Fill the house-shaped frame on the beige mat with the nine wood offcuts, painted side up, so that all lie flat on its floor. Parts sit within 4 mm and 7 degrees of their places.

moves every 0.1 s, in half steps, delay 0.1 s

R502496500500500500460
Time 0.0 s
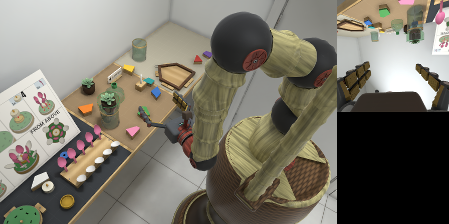C549 R512679411447507584415497447132e546569352

R502488502494500498460
R502474504484500494460
R502462506474500487500
R502458512466500483500
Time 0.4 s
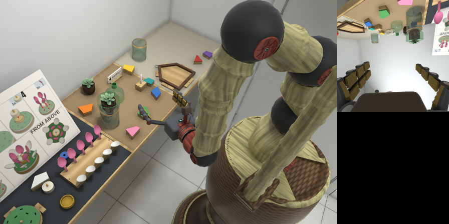C549 R512674412448521583415496447129e556559357

R498462518464500483500e636398572
R493466520462500483460
R491472522462500481460
R489474522462500481460
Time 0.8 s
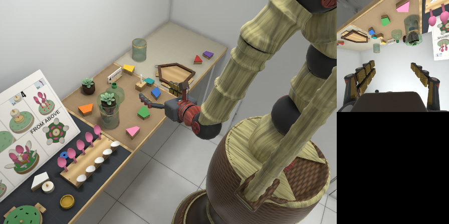C549 R510669416451544576414494449101e582541370

R489480526462500483465
R489482528462500483500
R491486532462500483500
R489490534464500483500
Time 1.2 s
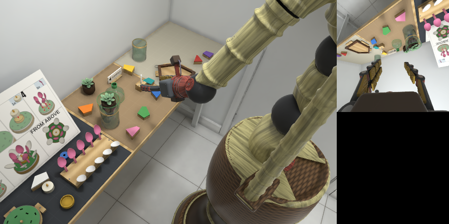C549 R508666422459568561413491451066e598534376

R487496536466502483500
R485496536468502485500
R483496540470502485500
R483496550472504483500
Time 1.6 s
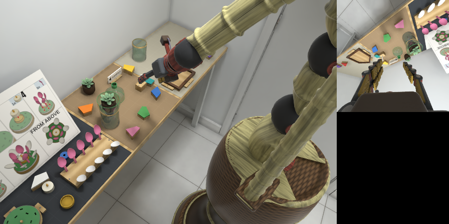C549 R504666430468584544412490454066e598532380

R478498559477506479500
R478510557477506477500
R481522550477504475500
R487534534479504479500
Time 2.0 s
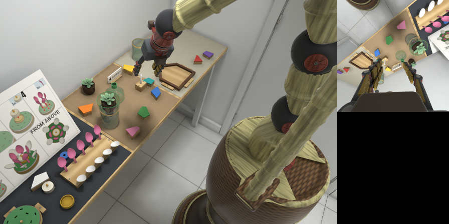C549 R499669442486595528409498460066e585535388

R494536518482502486500
R502526506488502492500
hold
hold
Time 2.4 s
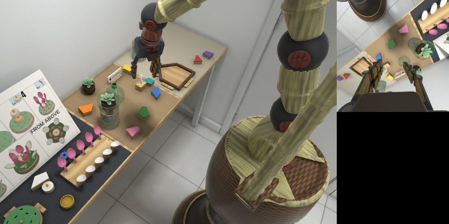C549 R498674444491597521408500461066e578538393

hold
hold
R502500500
hold
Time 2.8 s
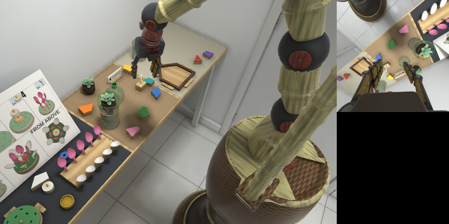C549 R498674444491597521408500461066e578538393

R504502500
R504510500e490514506
R504522500e492528504
R504536500e494544504
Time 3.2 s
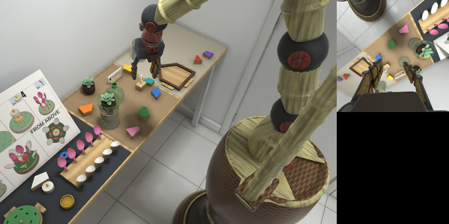C549 R498677444491597521408500461066e577541394

R502546500e492552504
R502554498e488554506
R504556498e488554506
R504548500e492552504
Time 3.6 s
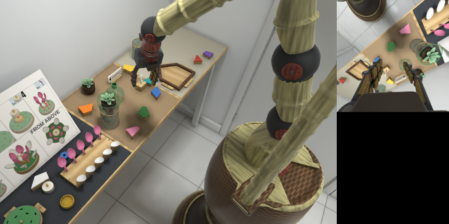C549 R498688444491597521408500461066e576551394

R504544500e494552504
R502542500e494550504
R502544500e492550504
R502544500e492550504
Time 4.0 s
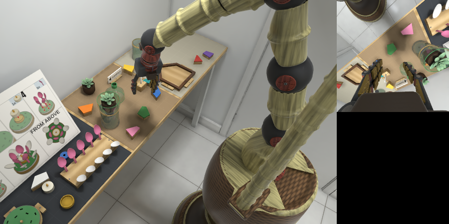C549 R498698444491597521408500461066e576560394

R504544500e494550504
R504542500e494550502
R502542500e494550504
R502542500e494550504
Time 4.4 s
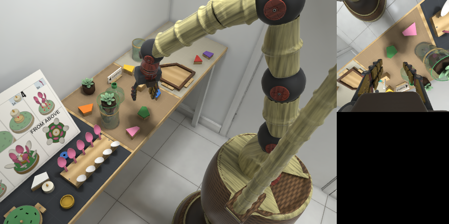C549 R498707444491597521408500461066e576570394

R502544498e494550504
R502542500e494550504
R504540500e496548502
R504534500e498546502
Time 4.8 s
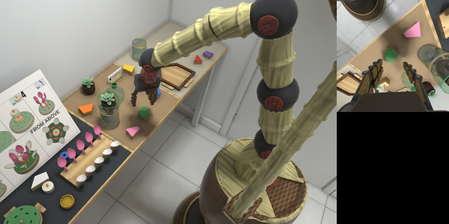C549 R498717444491597521408500461066e576579394

R504524500e500540500
R502510500
hold
hold
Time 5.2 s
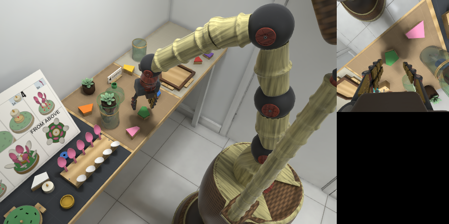C549 R498720444491597521408500461066e577584394

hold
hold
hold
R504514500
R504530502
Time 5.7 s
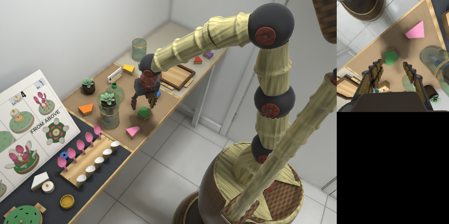C549 R498721444491597521408500461066e577584394

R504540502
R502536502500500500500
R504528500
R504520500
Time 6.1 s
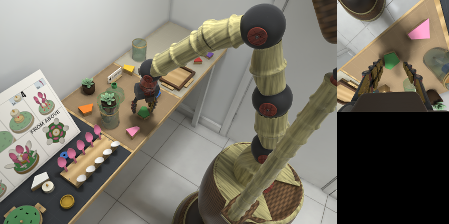C549 R498728444492597521408500461066e572586396

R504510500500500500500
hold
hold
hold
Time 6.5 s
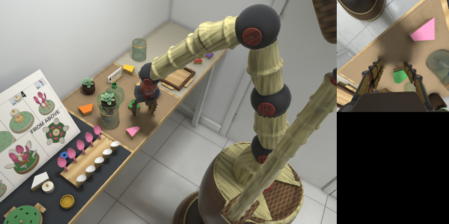C549 R499731444492597521408501461066e571587397

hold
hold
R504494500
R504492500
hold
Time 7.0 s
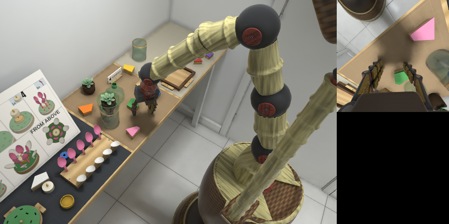C549 R499730444492597521408500461066e571587397

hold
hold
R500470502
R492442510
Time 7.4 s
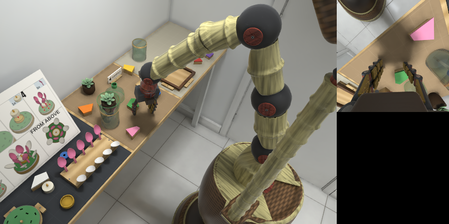C549 R499729444492597521408501461066e572586396

R463428531502496502500
R441446552502494502500
R439480552502494500500
R455510539
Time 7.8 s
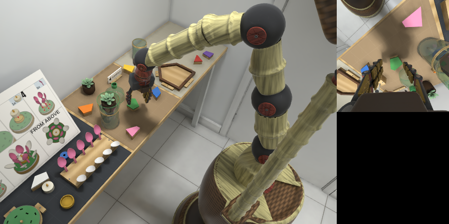C549 R488719454491597521409501458066e571587398

R482516518502498500500
R498504506
hold
hold
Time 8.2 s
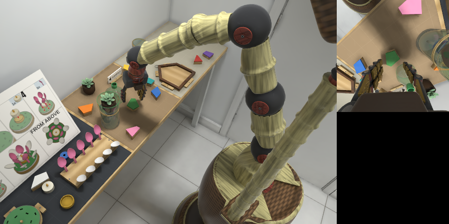C549 R486721455491597522410501457066e568589400

hold
R500512500
R502524500500500502500
R502532500
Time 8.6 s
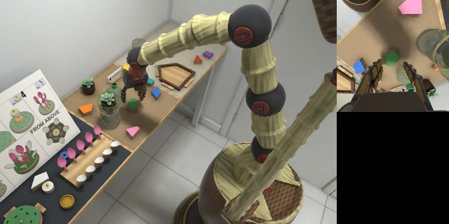C549 R486724455490597522410501457066e566590401

R502530500
R502524500
R504518500
R502508500
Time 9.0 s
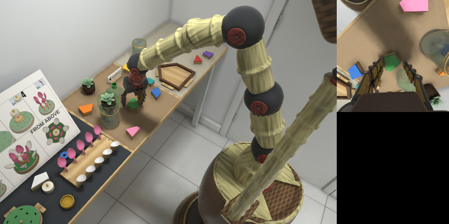C549 R486730455490597522410500457066e564592402

hold
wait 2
R502498500500502502479
hold
hold
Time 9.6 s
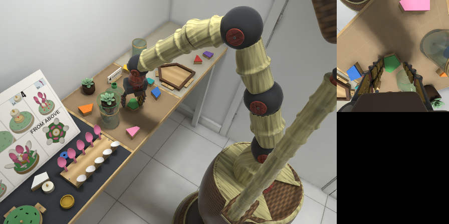C549 R486730455489597522409500458066e563592403

hold
hold
hold
hold
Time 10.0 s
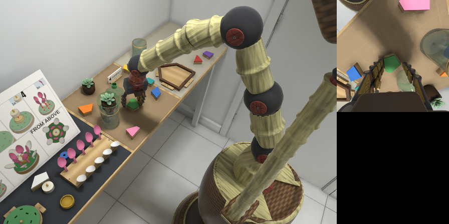C549 R486730455489597522409500458055e563592403

hold
hold
R502498500500500500491
hold
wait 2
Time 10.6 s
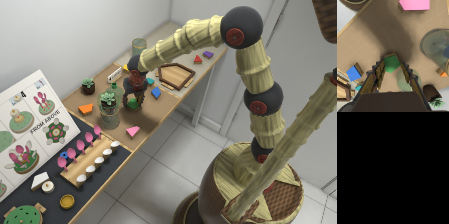C549 R486730455489597522409500458050e563592403

hold
hold
hold
R504468502500506500500
R506436506496516502500
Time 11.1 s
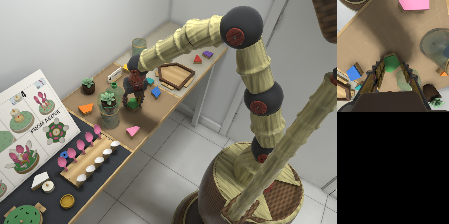C549 R486729455490597522409500459050e564592402

R512404516494530506500
R523400529490542510500
R529406543490550518500
R535420555489552522500
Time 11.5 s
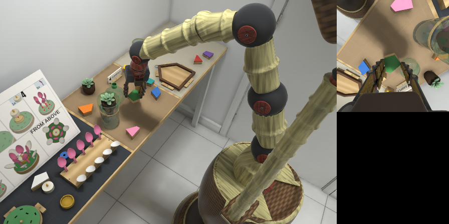C549 R489710461488597520402491485050e574586400

R538440563491552526500
R538454567495552526500
R542470569495556526500
R544480573495558524500
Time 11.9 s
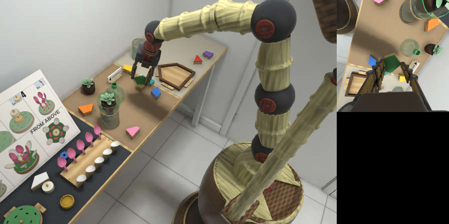C549 R495702472479596520405475517050e583583401

R548490577493560522500
R548494579492562516500
R550496579490564514500
R550496577490562510500
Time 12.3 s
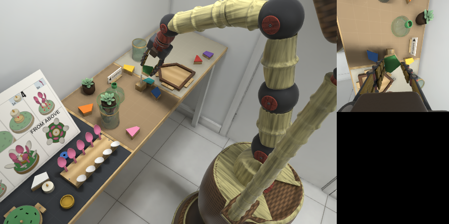C549 R504700488476594524425466557050e586584405

R546496573488558504500
R544496567484554498500
R538498559482550490500
R535500551482544486500
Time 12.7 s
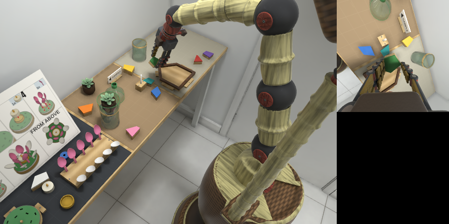C549 R513700502484596523455472585050e584587414

R531506547482538482500
R531510543482536482500
R529518541483534480500
R529526539485534480500
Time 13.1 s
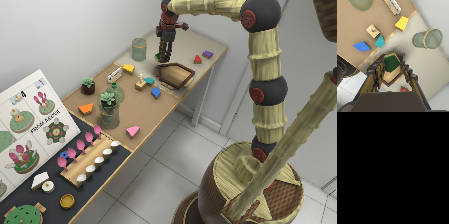C549 R519702512501599513477488597050e577595426

R527536537487534478500
R525546535489536478500
R521556531491536480500
R517566524494534484500
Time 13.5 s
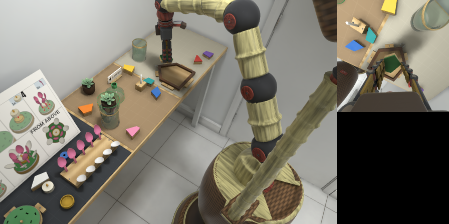C549 R525712520520598499504500600050e569607439

R514564516498526490500
R508554506500518494500
R504530500
R502510498
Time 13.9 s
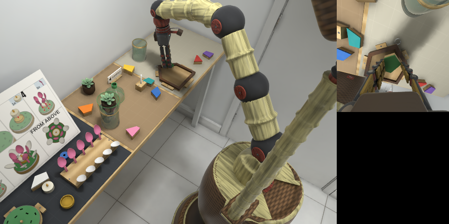C549 R526724523525597495518501598050e566615445

R502496500502500500500
hold
hold
R498502500
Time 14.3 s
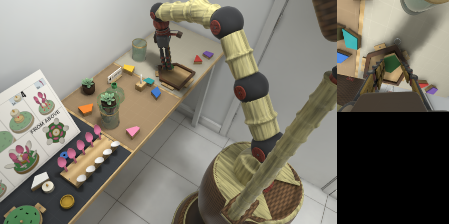C549 R526724523525597496519500598050e566615445

R498508500
R500512498500502500500
R502514498
R500514500
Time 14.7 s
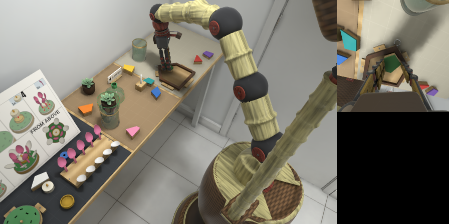C549 R526726523525597495519500598050e565616446

R498512502
R498506500
hold
R502498498
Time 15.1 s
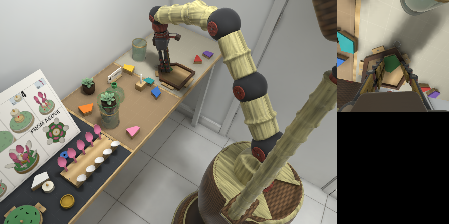C549 R525728523525597495519500598050e564617447

hold
hold
R502498500500500500510
R502498498500500500507
R502498498
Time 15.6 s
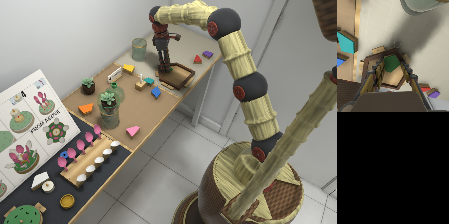C549 R525728523525597495519500598050e564617447

hold
hold
hold
hold
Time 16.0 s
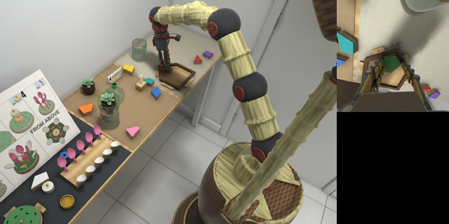C549 R526729523525597495519500598057e564617447

hold
R500468498500500502506
R500436496502500502500
R492396490504504504500
R485380480506506506500
R471374467510506510500
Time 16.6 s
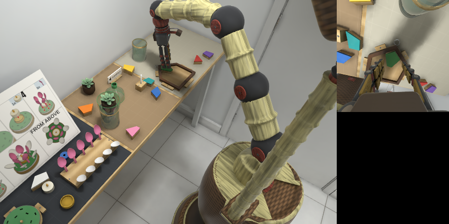C549 R524715522523597497521499598059e567610441

R463384455512506512500
R451402445512508514500
R444418438512508516500
R438438432512508518500
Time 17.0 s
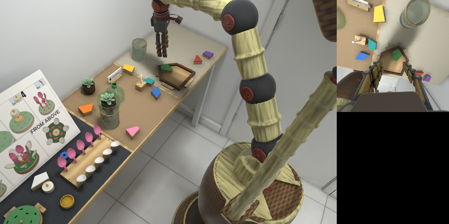C549 R514691511512599505527492596063e571598428

R436454428511508520500
R434472426511508522500
R434486424509508524500
R434494422509508526500
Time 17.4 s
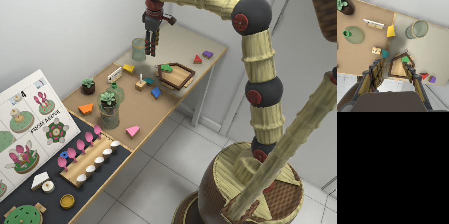C549 R502685499500599513533488594063e575590415

R434498422507508526500
R434496422505508526500
R434498418503508526500
R432498414501508524500
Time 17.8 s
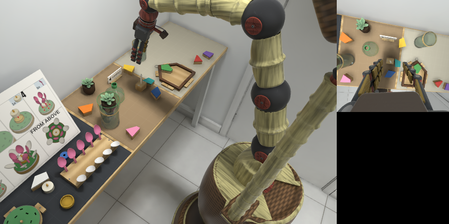C549 R488685483484597519540489591063e578586404

R430496408499508524500
R427496402495510522500
R425498396492510518500
R423498392490512512500
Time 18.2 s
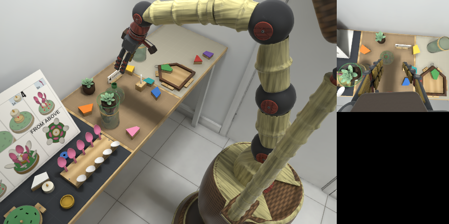C549 R473685464471594520548496588063e578584397

R423496388488512510500
R425496384486512508500
R429496382486510508500
R431496380486512506500
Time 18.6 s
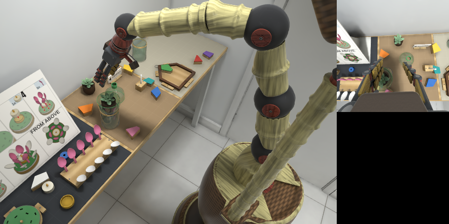C549 R455685438467593515556507583063e572585391

R433498380488512504500
R433496378490512500500
R435498378492512496500
R439498378494512494500
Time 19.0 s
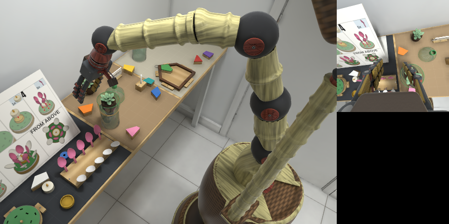C549 R443685416468594512562511577063e563589385

R443498380498514492500
R447496383502514492500
R447496383506512494500
R449498385508512496500
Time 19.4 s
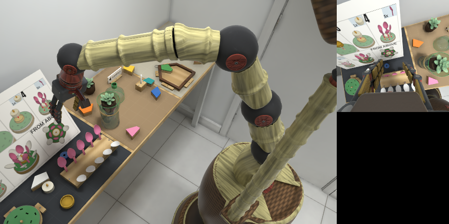C549 R431685392475596516571507571063e551596376

R451504385508512496500
R453524389510512498500
R457548395510512500500
R462576407510510502500
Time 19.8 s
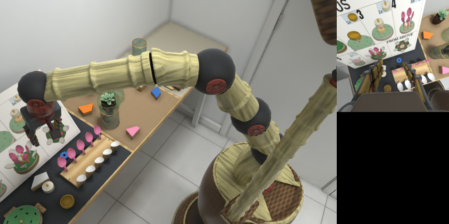C549 R421689369480595525577500564063e538607364

R468594423508508504500
R477608443508508506500
R487608464506506508500
R495594480502504506500
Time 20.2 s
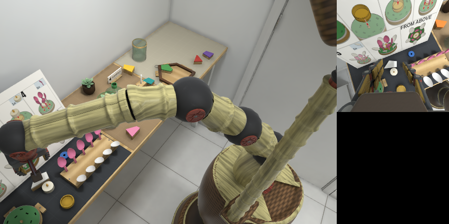C549 R414712353479592533581498558063e529618355

R500570494500502504500
R502538500
hold
hold
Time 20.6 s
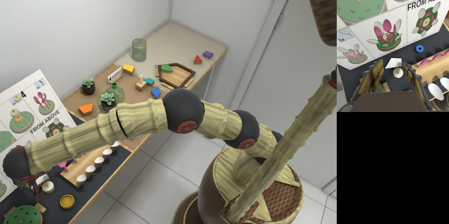C549 R414722352478592533582499558063e527622354

hold
hold
hold
R502502500500500502514
R504508500
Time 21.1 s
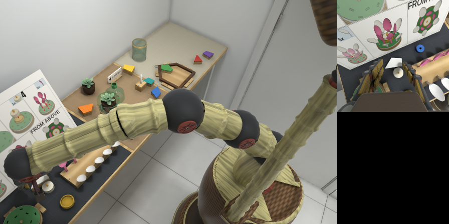C549 R414722352478592533582499558063e527621354

R504512500
R504512500
R504512500
R504512502
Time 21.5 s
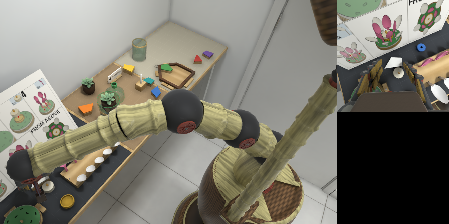C549 R414725352477592533582500558078e526622354

R504510502500502502500
R504512502
R504514500
R502518500
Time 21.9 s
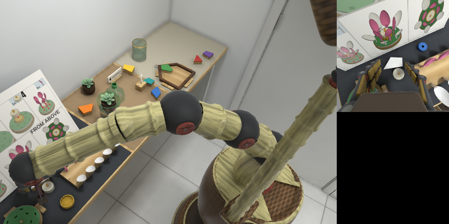C549 R414728353477592533582500557077e526623354

R502512500
hold
hold
hold
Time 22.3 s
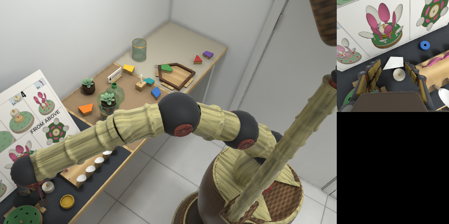C549 R414731353477592533582500557077e525624353

hold
R504496498500500500481
hold
hold
hold
